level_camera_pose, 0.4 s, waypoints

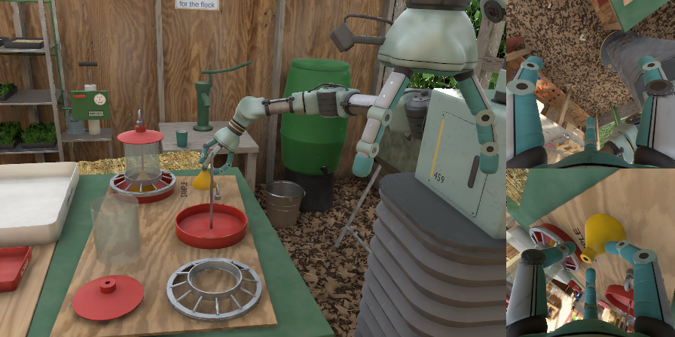R -130 537 1333, -56 82 -14, 61 29 -74, 51, tips 0 -34 147, 29 17 147, -29 17 147. L 182 149 445, 0 100 0, -15 0 99, 142, tips 0 82 147, 71 -41 147, -71 -41 147. Base. Camera 616, 2 37 93, 100 -5 0
R467634583444582486561529426051t500500500i500500500m500500500 L546537361500600500485500599142t500500500i500500500m500500500 B500500500

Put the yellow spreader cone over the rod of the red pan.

R467636583444582486561529426051m499500500
